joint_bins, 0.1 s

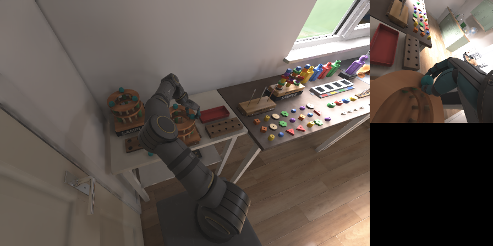R joints -37 62 -66 74 20 86 107, 500 -87 167, 0 1 -100, -62 -78 -1, 21, tips 12 21 104, 21 55 106, 5 55 105. Torso joints 574. Base. Camera 13 132 742, 61 -22 -76, -34 -94 0

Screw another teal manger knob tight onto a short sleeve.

127 128 128 129 127 126 126 73 128 128 128 128 128 128 128 128 128 128 128 128 128
